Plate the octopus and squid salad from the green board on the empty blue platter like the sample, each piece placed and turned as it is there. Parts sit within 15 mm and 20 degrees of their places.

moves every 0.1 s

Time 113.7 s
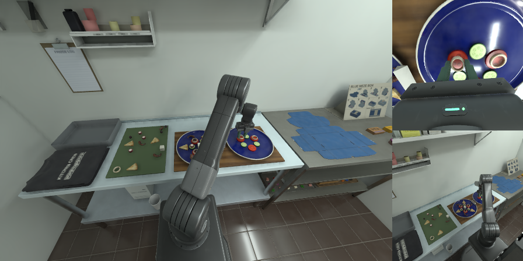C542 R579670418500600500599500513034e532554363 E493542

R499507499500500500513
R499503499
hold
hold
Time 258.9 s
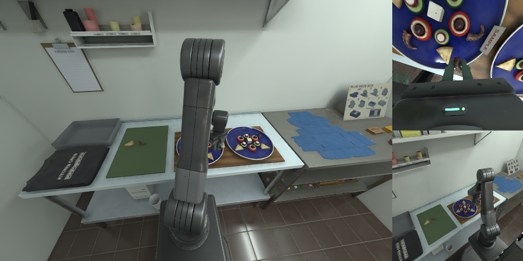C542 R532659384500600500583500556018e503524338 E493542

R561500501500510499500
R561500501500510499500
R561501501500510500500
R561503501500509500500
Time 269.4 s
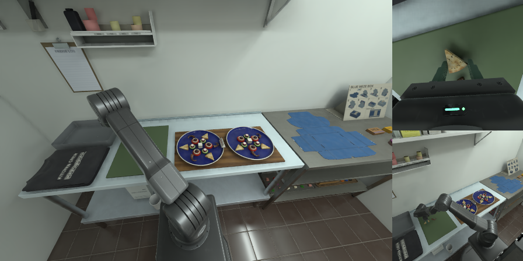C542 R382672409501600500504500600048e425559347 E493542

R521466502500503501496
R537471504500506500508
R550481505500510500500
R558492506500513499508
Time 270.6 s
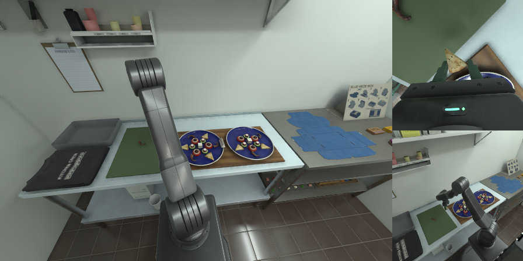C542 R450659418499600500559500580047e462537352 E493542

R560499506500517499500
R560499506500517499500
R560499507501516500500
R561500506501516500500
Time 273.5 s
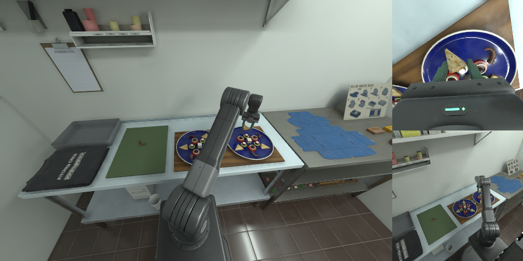C542 R592663436500600500595500469047e538568370 E493542

R497499499
hold
hold
hold
R499511499
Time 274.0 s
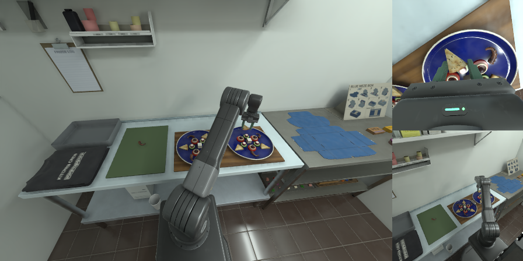C542 R592663436500600500595500469047e537568370 E493542

R499522500
R499523500
R499517499
R499511498
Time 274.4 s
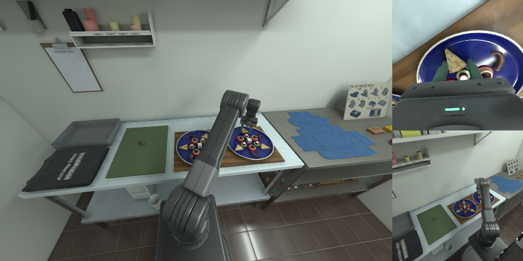C542 R592673436500600500595500469047e538573372 E493542

R500506499500500500510
R500503499500500500507
hold
hold
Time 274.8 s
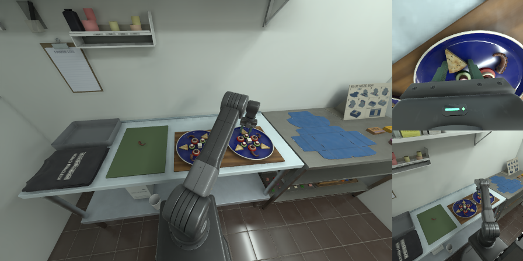C542 R592675436500600500595500469055e539574372 E493542

hold
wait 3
R499493499
R498487499
R496477499
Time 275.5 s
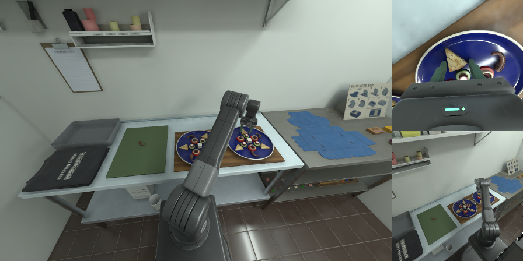C542 R592672436500600500595500469054e538573372 E493542

R491469498500500500474
R476469495500498500500
R459475493500497500500
R446485492500495500500
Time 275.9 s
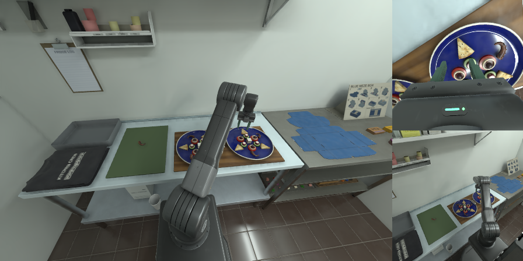C542 R581661434500600500596500471049e531560368 E493542

R441494491500493500500
R439498491500492500500
R439499491500491500500
R439499491500491501500
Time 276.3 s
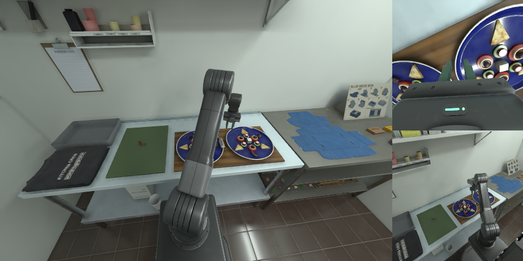C542 R555659431501600500599499483028e517548364 E493542

R439499491500492501500
R439499491500492500500
R439499490500491500500
R440499490500491500500
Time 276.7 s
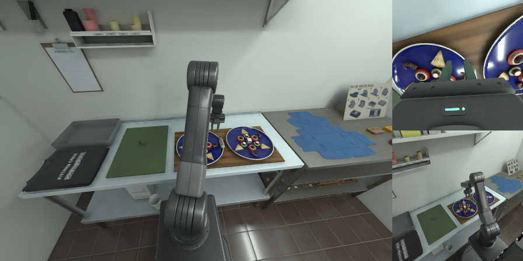C542 R528659427500600500600500496028e502540361 E493542

R440498491500492501500
R439499491500492501500
R439499491500491500500
R440499491500491500500
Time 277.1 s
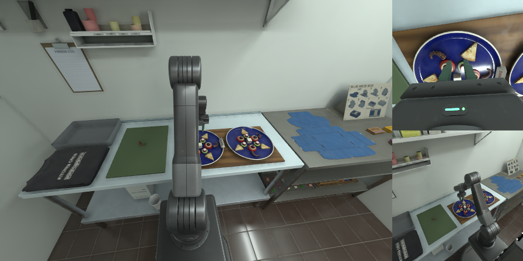C542 R501659423500600500600500509028e488536357 E493542

R440499491500491501500
R440500491500491501500
R440499491500492500500
R440499491500492500500
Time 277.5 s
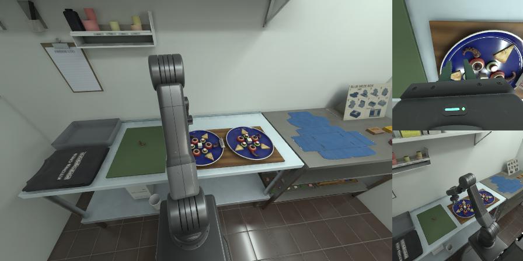C542 R475659419500600500597499523028e474535353 E493542

R440499491500491501500
R441499491500491501500
R441499491500492500500
R440499491500492500500
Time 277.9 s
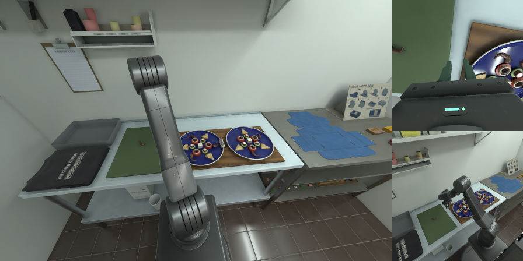C542 R448659416501600500594499535028e461536350 E493542

R440500491500491501500
R441500491500492501500
R441500491500493501500
R441503491500495501500
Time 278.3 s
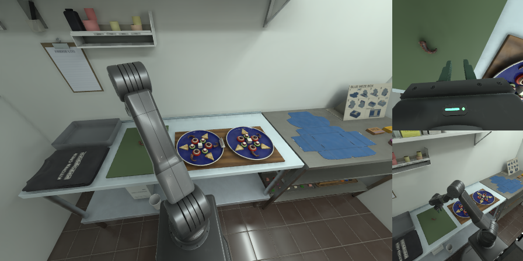C542 R421659412500600500589500547028e448540347 E493542

R444508491500497501500
R453516492
R465521494
R481522497
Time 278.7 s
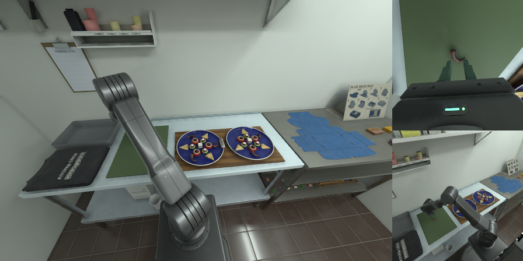C542 R400666409500600500587500549028e436548346 E493542

R494518499
R500510499500500500500
hold
hold
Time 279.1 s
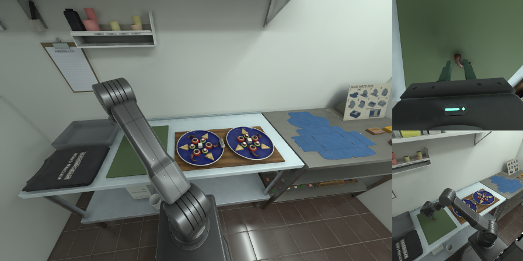C542 R398671408500600500587500549028e433552348 E493542

hold
hold
R502499500
R503499500
hold
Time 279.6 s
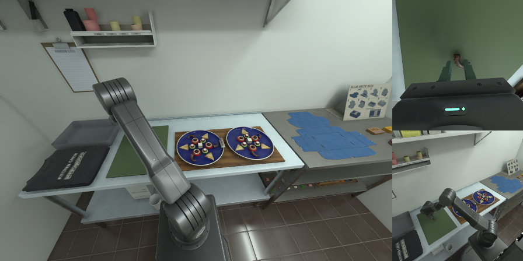C542 R398671409500600500587500549028e433552348 E493542

R502498499
hold
hold
R501507499
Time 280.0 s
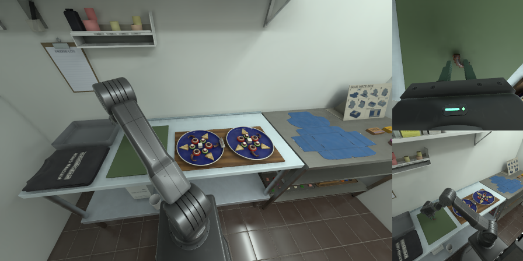C542 R399671409500600500587500549028e433551348 E493542

R501514499
R500513499
R500508500
hold
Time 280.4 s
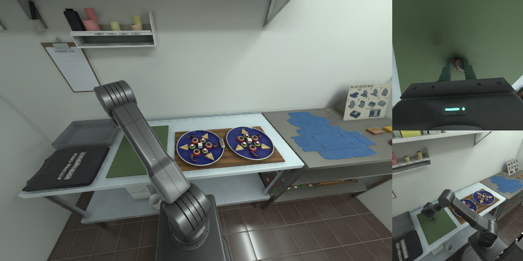C542 R398677409500600500587500549028e432554349 E493542

R502500499
R502499499500499501497
R501499499
R501499499500500500500
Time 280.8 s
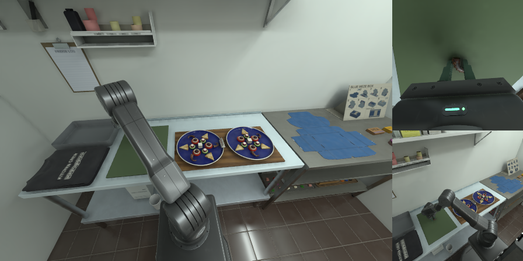C542 R399677408500600500587500550025e432554350 E493542

R500499499500500500497
hold
R501499499500500500497
hold
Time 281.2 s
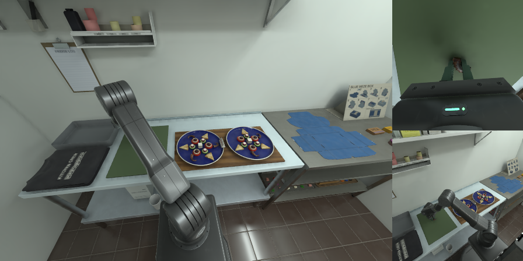C542 R398677408500600500587500550019e432554350 E493542

R501499499500500500497
hold
hold
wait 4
R501495500
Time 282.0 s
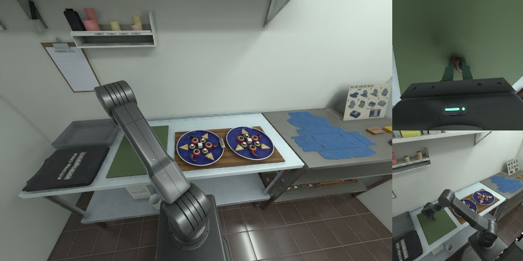C542 R398677408500600500587500550018e432555350 E493542

R501490499
R501483499
R502478499
R508473500
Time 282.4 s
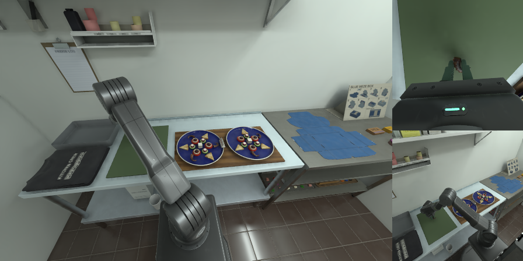C542 R399669408500600500587500550018e434551348 E493542

R516471501500501500500
R528474502500504500500
R538482503500507500500
R545490504500512500500
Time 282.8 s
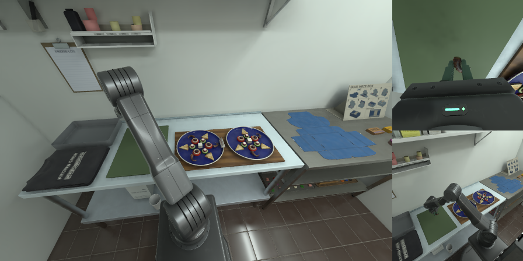C542 R412660410500600500591500542018e442542346 E493542

R548496504500517500500
R549498503500519500500
R549499503500520499500
R550499504500520499500
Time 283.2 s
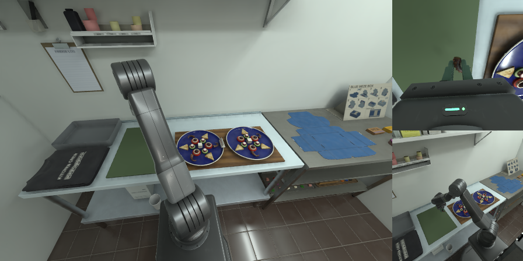C542 R434659412500600500599500514018e453537347 E493542

R549499504500520500500
R549499504500521500500
R549499504500521500500
R549499504500520500500
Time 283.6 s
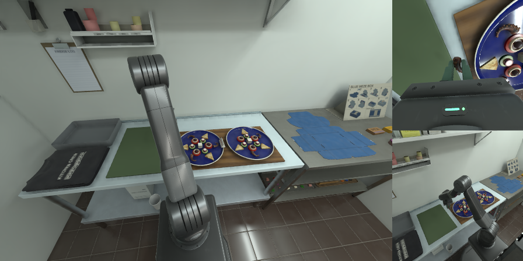C542 R455659414499600500598501482018e464535349 E493542

R549499504500520499500
R549500504500520499500
R548500504501520500500
R548499503501520500500
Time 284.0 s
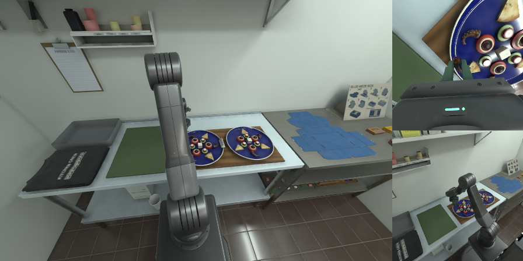C542 R477659416499600500588501452018e474534352 E493542

R548499503500520499500
R548499504500520499500
R548500504500520500500
R549500504500520500500
